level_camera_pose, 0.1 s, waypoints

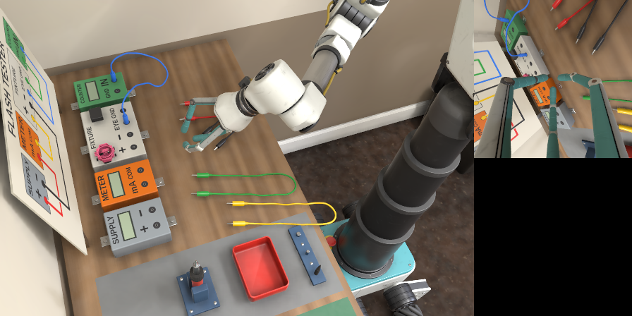R -69 869 626, -60 79 14, 53 52 -67, 24, tips 0 -19 199, 16 9 200, -16 9 199. Base. Camera 981, 4 84 55, 100 -5 0
R483717406440579514553552433024t500500500i500500500m500500500 B500500500

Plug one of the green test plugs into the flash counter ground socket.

R487717404439578511563557447025t500500501
